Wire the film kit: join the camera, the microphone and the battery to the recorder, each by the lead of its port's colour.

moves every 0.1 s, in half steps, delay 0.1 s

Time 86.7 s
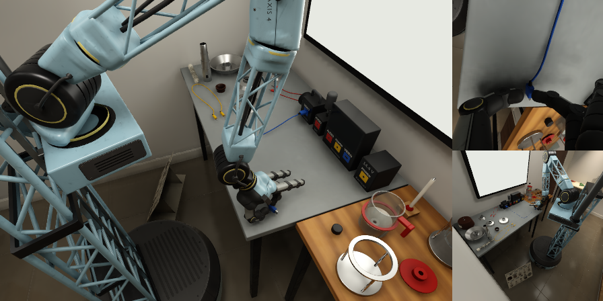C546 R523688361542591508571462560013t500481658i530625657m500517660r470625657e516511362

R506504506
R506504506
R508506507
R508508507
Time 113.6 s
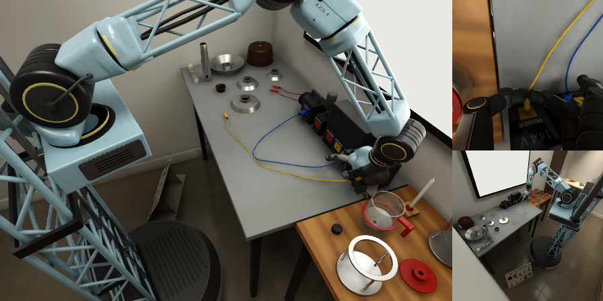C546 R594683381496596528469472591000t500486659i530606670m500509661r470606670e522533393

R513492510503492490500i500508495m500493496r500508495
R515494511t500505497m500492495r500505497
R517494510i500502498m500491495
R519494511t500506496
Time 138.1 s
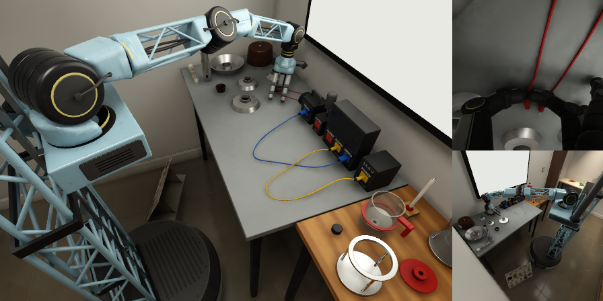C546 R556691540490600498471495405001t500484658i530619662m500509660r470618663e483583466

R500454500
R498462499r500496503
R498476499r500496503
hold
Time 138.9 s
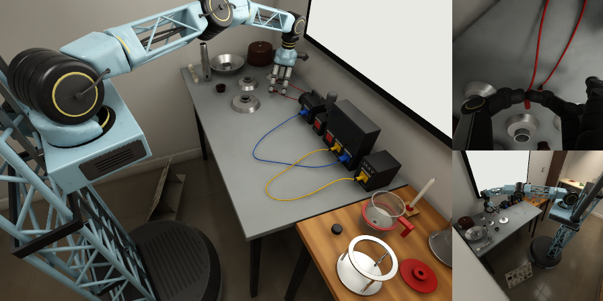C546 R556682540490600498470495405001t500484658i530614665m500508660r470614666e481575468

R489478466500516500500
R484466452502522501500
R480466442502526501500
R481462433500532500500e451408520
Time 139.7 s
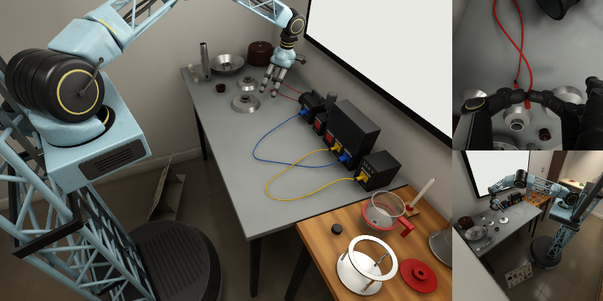C546 R550670518490599504438497422001t500484658i530614665m500508660r470614665e465539473

R468494408500540500500
R466500407500538500500
R466504407499538502500
R466504407499538502500
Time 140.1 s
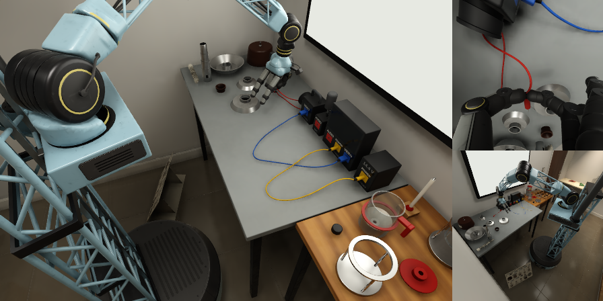C546 R543669499493599508419499442001t500484658i530614665m500508660r470614665e461526471

R467504405500540500500e494448478
R467502405500540500500e499448474
R469502406500538500500e501454475
R467502409497538501500e500462479
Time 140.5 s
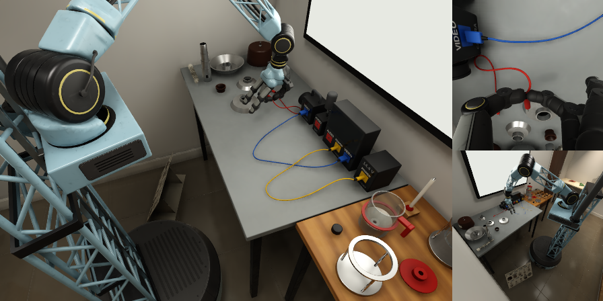C546 R537670480496599511406499467001t500484658i530614665m500508660r470614665e460516466

R465504408498538499500e500464479
R466502407500540500500
R467504405500540500500
R471502407500538500500
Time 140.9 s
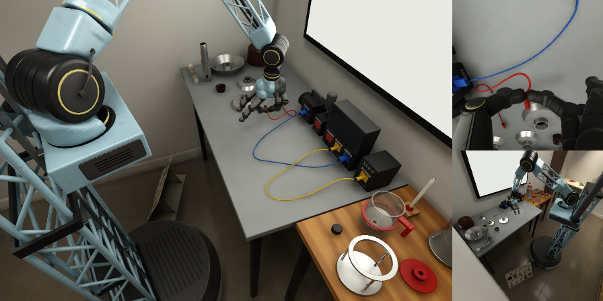C546 R531671461499599512400500494001t500484658i530614665m500508660r470614665e462509461

R468504408498538499500
R473504406498538499500t500503499
R476506405498540499500
R483506405500540500500
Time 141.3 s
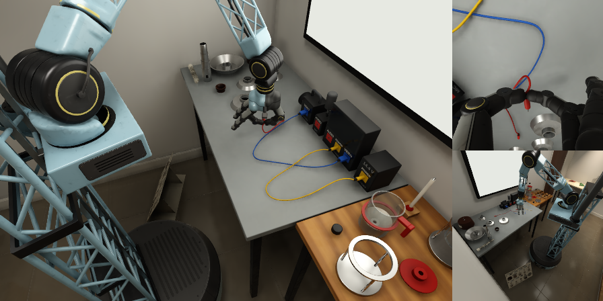C546 R525672442504599512402501521001t500484658i530614665m500508660r470614665e466504455

R491508407500538500500
R501510410498538499500
R515508426498538499500
R530506444498540499500e529514486
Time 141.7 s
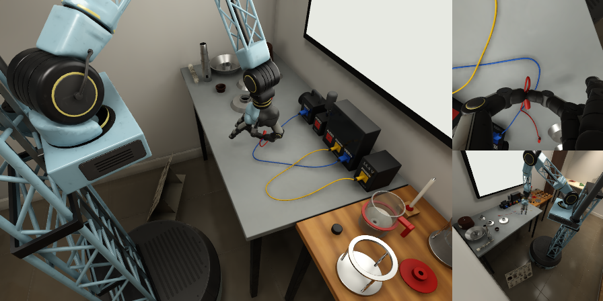C546 R524673424508599510412502547000t500485658i530614665m500508660r470614665e473504450

R553504468498540499500e526516492
R570502487498540499500e523520497
R586500503498538499500e519526504
R592500512499538497500e514532512
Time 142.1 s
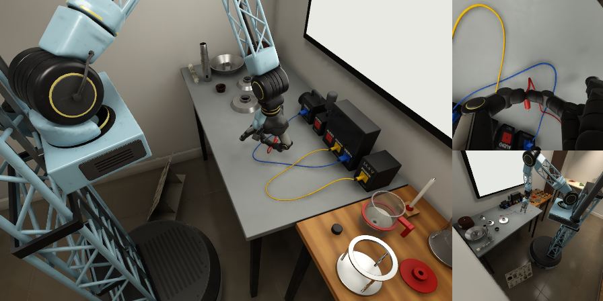C546 R535674418511599507429503570000t500485658i530614665m500508660r470614665e478508449

R595502520499540497500e511542520
R593506519499540497500e511550525
R589518521499538497500
R583528520498538496500
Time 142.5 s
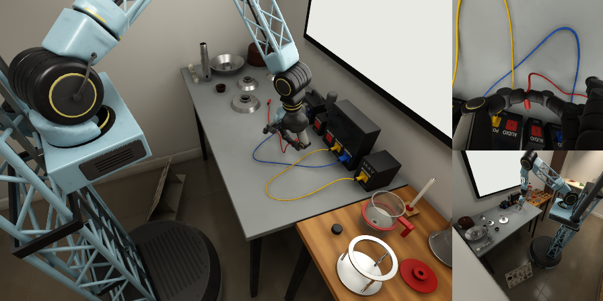C546 R554675421513599503450504587000t500485658i530614665m500508660r470614665e480518453

R567532520499532497500
R549528515499526497500
R528518507
hold
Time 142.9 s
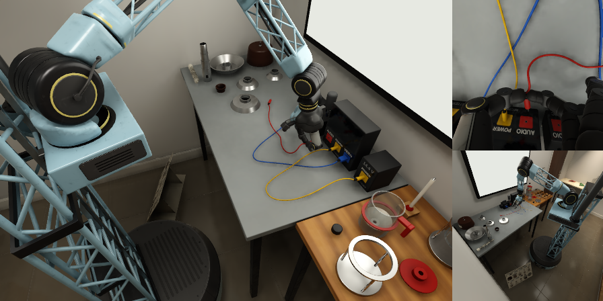C546 R567681425514599499469505595000t500485658i530614665m500508660r470614665e483530458

R502500501501500498500
hold
hold
R521500508
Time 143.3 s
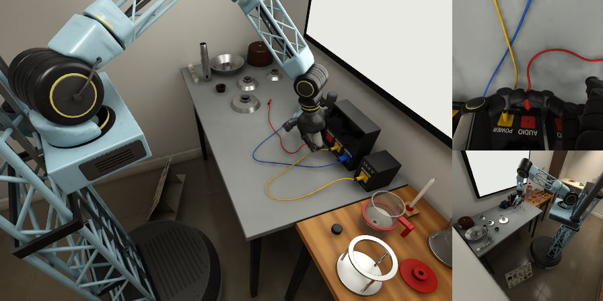C546 R568681425515599499470505595000t500485658i530614665m500508660r470614665e483530457

R540498514i500502499r500502499
R547500515500502500500i500502498r500503498
R537502512i500502498r500503498
R523502509i500502498
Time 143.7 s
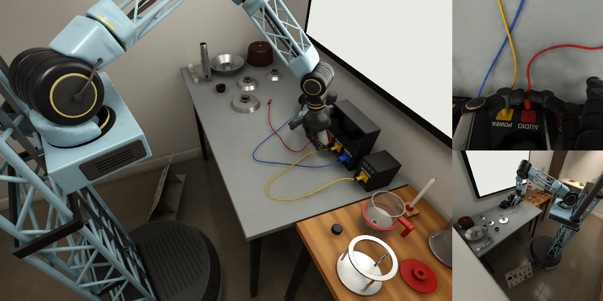C546 R574681428514599499471505595000t500485658i530615665m500508660r470616664e485534458

R516504505
R511506504r500501499
R510504503
R508502502501498498500
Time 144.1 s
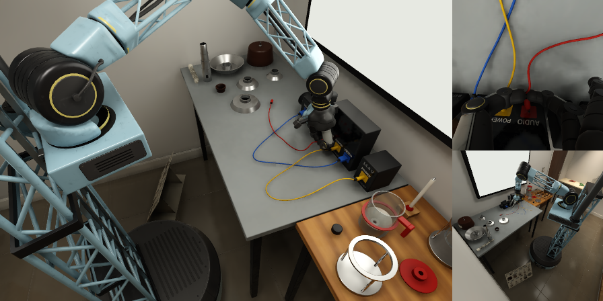C546 R578682429515599499471505595000t500485658i530617663m500508660r470617663e486537458

R510498503500496500500
R508498509500492504500
R510498515499488506500
R513498514498490503500t500504498
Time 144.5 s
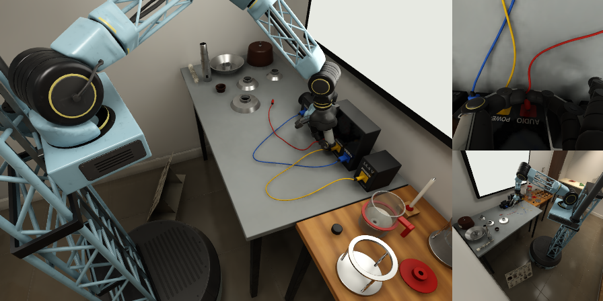C546 R579682430513599500467505594000t500484658i530617663m500508660r470617663e487538457

R514498508t500504498m500495498
R515496506m500494497
R517496507t500505497i500499501r500499501
R518498506m500493497
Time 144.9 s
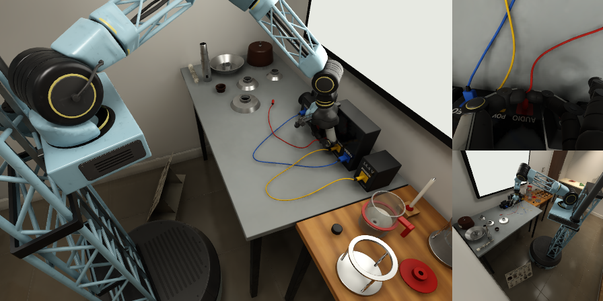C546 R580682431512599499464505593001t500484659i530617663m500508660r470617663e487539457

R518496506t500506497m500492496r500498502
R519496507
Rt500507496i500498501m500490495r500498501
hold
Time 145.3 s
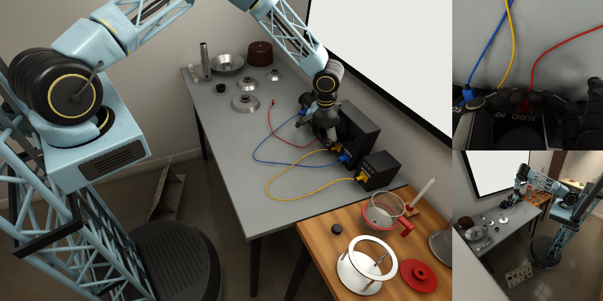C546 R580682431512599499464505593001t500484659i530616664m500508660r470615665e487539457

Rt500508495i500498502m500489494r500498501
hold
Rt500509495i500498501m500487493r500499501
R518496506
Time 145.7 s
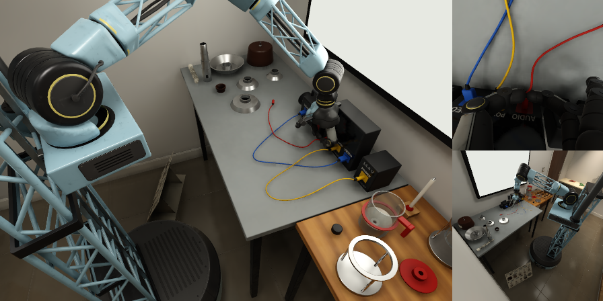C546 R580682431512599499464505593000t500485659i530613666m500508660r470614665e487539457

R511498504t500510494i500499501m500486492r500498501
R506498501i500499501m500485492r500498501
R498498499
R494500499t500511493m500484490r500499501
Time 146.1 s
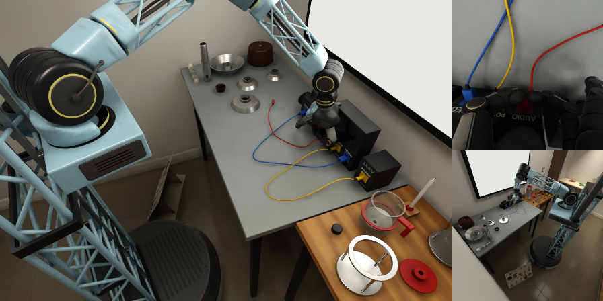C546 R580682431512599499464505593000t500485659i530612667m500507660r470612667e487539458

Rt500512493i500498501m500483490r500499501
hold
Rt500513492i500498501m500482489r500498501
hold
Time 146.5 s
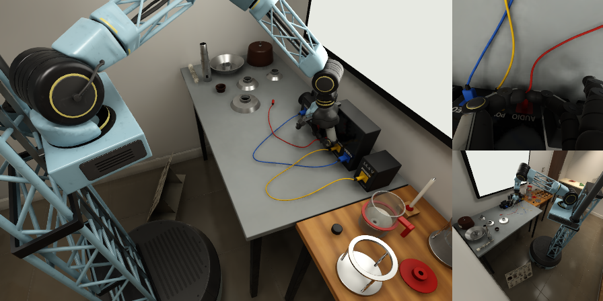C546 R580682431512599499464505593000t500485659i530610668m500507660r470611668e487539458

Rt500514491i500499501m500481487r500498501
R500500500
Rt500515490i500498501m500479486r500498501
hold
Rt500516490i500498501m500478485r500498502
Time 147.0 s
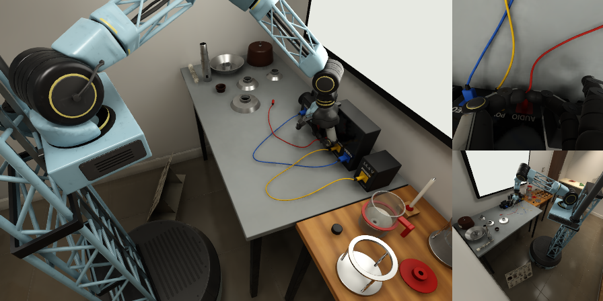C546 R580682431512599499464505593000t500485659i530607670m500507660r470608669e487539458

hold
Rt500515490i500501500m500480486r500501500
Rt500507494i500508495m500492493r500507495
Rt500499498i500515490m500505499r500515489
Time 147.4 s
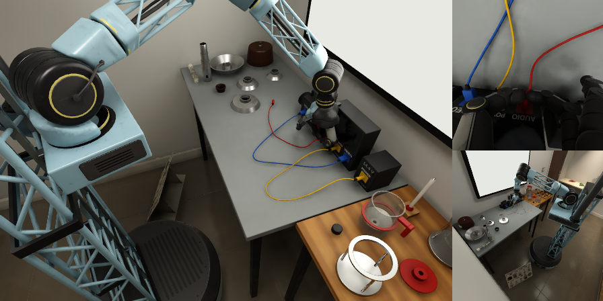C546 R580682431512599499464505593000t500485659i530611668m500507659r470611668e487539458

Rt500496499i500515489m500510500r500515488
Rt500495499i500511491m500511501r500511491
Rt500495500m500510502
Rt500498500m500504501
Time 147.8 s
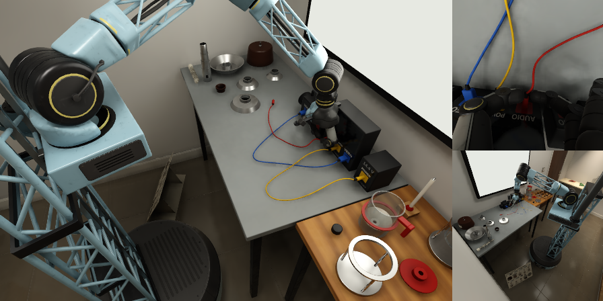C546 R580682431512599499464505593015t500480658i530622659m500519660r470624657e487539458

Ri500503497m500501500
R492490498m500499500
R479478492
R463458492t500497500m500502500
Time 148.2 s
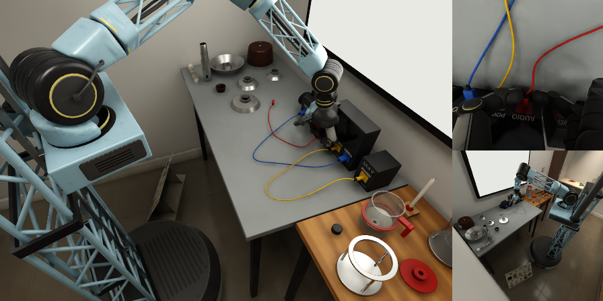C546 R578680431512599499464505593015t500480658i530622659m500519660r470624657e486536458

R448440498t500493500m500506500
R443438523501498503500t500490500m500510500
R440452560501496505500t500489501m500510500
R445468588503496506500t500493500
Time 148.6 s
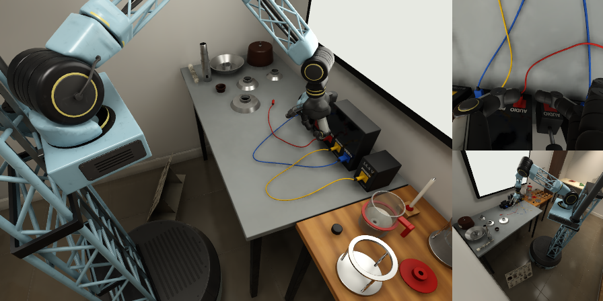C546 R567669435511599500463504593032t500472658i530622659m500527660r470624657e476525461

R446474603504496505500
R446474603504496505500t500498500
R447478604503496506500
R454486605503496506500
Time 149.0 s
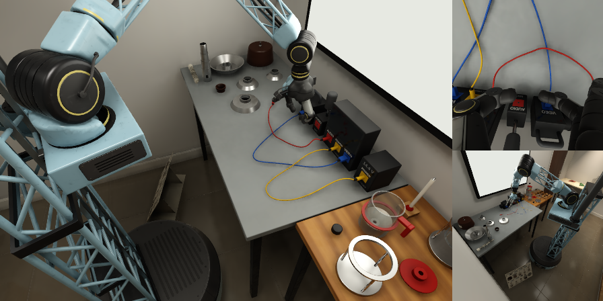C546 R556664456508600503460500592039t500467658i530622659m500530660r470624657e463521467

R460500609503496506500
R469518609504496505500
R477534609504496505500
R483546606504496505500
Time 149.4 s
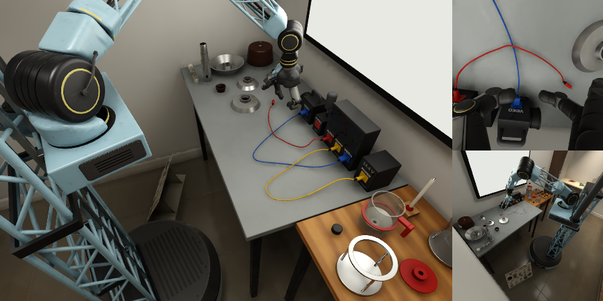C546 R549667478504600505458497591040t500467658i530622659m500530660r470624657e456526473

R488548606506496506500
R490548602506496506500
R490544598505496503500
R491538585505496503500
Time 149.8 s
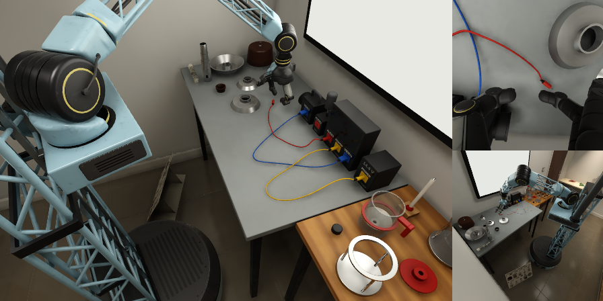C546 R546677499500600508455493589040t500467658i530622659m500530660r470624657e455538478

R493530568
R498520543e508520502
Re505504499
R500500504
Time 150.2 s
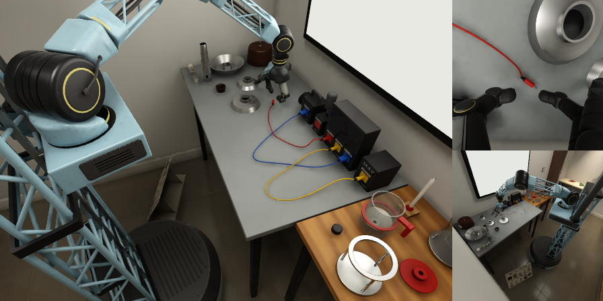C546 R545681509499600509455492589040t500467658i530622659m500530660r470624657e456543479

hold
hold
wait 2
R501500498
R502500497
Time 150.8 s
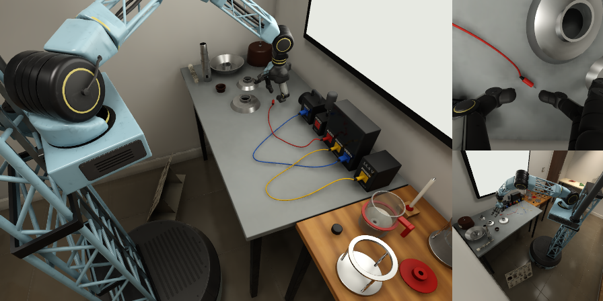C546 R545681509500600509455491589040t500467658i530622659m500530660r470624657e456543479

hold
hold
hold
R494518490500496500500
R489538480502494501500
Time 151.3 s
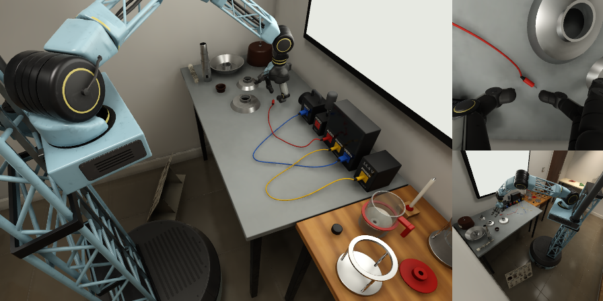C546 R545681509500600509454491589040t500467658i530622659m500530660r470624657e456543479

R489550480
R494546487500498500500
R497536494
R497528498
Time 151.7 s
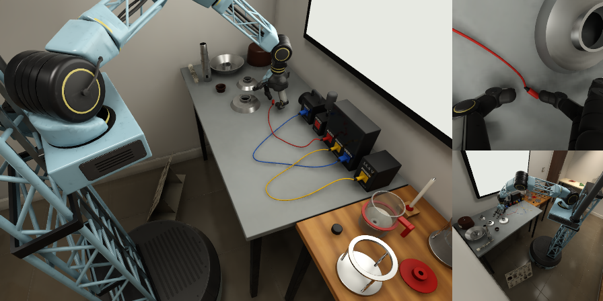C546 R544690505499600510452491587040t500467658i530622659m500530660r470624657e458548479

R500514500
Rt500504501i500502498m500496500
Rt500504502m500495500
Rt500504502m500495500
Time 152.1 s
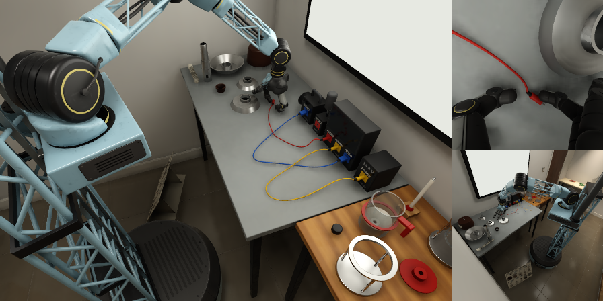C546 R544692504500600509452492587036t500470656i530622659m500529660r470624657e458548479

Rm500495500
Rt500502502m500495500
Rm500495500
Rt500502502m500495500
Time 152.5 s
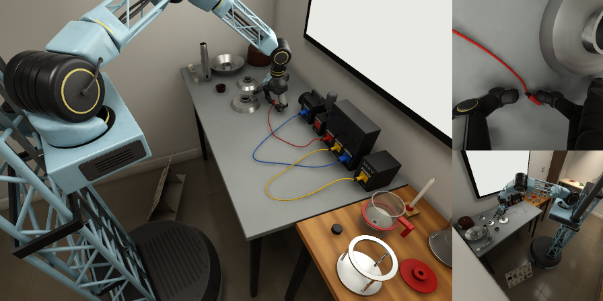C546 R544692504500600509452492587027t500473656i530621660m500523660r470624657e458548479

Rt500502502m500495500
Rt500503502m500495500
Rm500495500
Rt500503502m500495500
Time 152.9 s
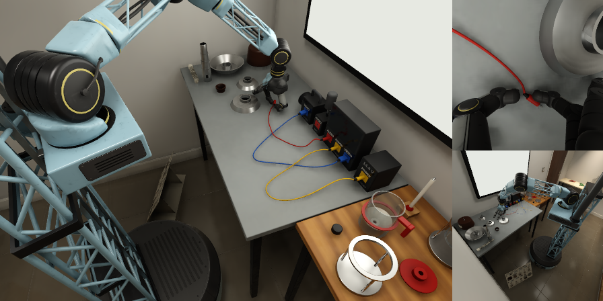C546 R544692504500600509452492587019t500475657i530621660m500517660r470624657e458548479

Rt500503502m500495500
Rt500503502m500495500
Rt500503501m500495500
Rt500504501m500495500
